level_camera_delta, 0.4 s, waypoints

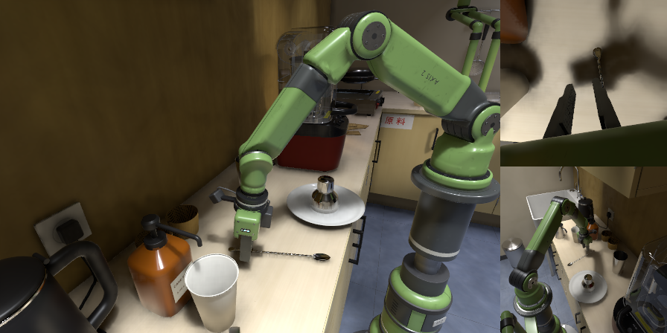R -34 436 453, -14 99 2, 16 0 99, 30. Camera 462, -3 43 90, 100 6 0

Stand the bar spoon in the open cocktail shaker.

R497525532500503500500
